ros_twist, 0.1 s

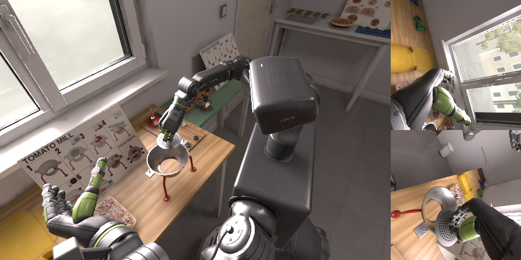R 420 -101 213, 37 1 -93, -6 100 -1, 9, tips 15 33 124, 23 55 125, 7 59 125, -11 43 56, -22 41 51. L 366 293 507, 65 -76 10, -73 -58 37, 96, tips 15 12 123, 21 -106 124, 4 -106 125, -13 -107 122, -28 -104 102. Base. Camera 63 401 841, 31 -64 -70, -92 -40 -3

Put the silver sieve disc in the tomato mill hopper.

right_twist: {linear: {x: -0.045, y: 0.138, z: -0.157}, angular: {x: 0.00, y: 0.00, z: 0.00}}
right_gripper: {position: 0.000}
right_thumb: {thumb_x: 0.000, thumb_y: 0.000, thumb_z: 0.000}
right_index: {index_x: 0.000, index_y: 0.000, index_z: 0.000}
right_middle: {middle_x: 0.000, middle_y: 0.000, middle_z: 0.000}
right_ring: {ring_x: 0.000, ring_y: 0.000, ring_z: 0.000}
right_little: {little_x: 0.000, little_y: 0.000, little_z: 0.000}
left_twist: {linear: {x: 0.002, y: 0.006, z: -0.002}, angular: {x: 0.00, y: 0.00, z: 0.00}}
left_gripper: {position: 0.096}
left_thumb: {thumb_x: 0.000, thumb_y: 0.000, thumb_z: 0.000}
left_index: {index_x: 0.000, index_y: 0.000, index_z: 0.000}
left_middle: {middle_x: 0.000, middle_y: 0.000, middle_z: 0.000}
left_ring: {ring_x: 0.000, ring_y: 0.000, ring_z: 0.000}
left_little: {little_x: 0.000, little_y: 0.000, little_z: 0.000}
cmd_vel: {linear: {x: 0.000, y: 0.000}, angular: {z: 0.00}}
